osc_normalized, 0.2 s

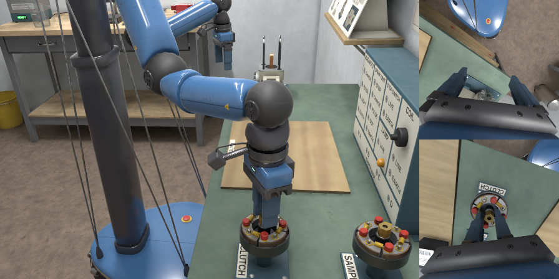R 437 -571 133, 0 0 -100, -45 89 0, 27. L 259 284 154, 0 0 -100, -44 90 0, 94. Base. Camera 438 -1113 593, -15 86 -48, 99 15 -5

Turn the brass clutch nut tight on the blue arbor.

[-0.002, -0.001, -0.002, 0.001, -0.005, 0.634, 0.42, 0.000, 0.000, 0.000, 0.000, 0.000, 0.000, -1.00, 0.000, 0.000, 0.000]
